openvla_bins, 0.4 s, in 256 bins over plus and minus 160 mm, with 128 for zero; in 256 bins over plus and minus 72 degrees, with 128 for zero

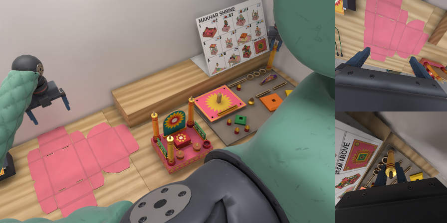R 579 -342 1469, 4 67 74, 98 11 -15, 24. L -425 8 994, 4 67 74, 83 -43 35, 110. Base. Camera 1043, -4 -67 -74

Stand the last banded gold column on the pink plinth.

120 113 89 128 128 128 2 128 128 128 128 128 128 255 128 128 128
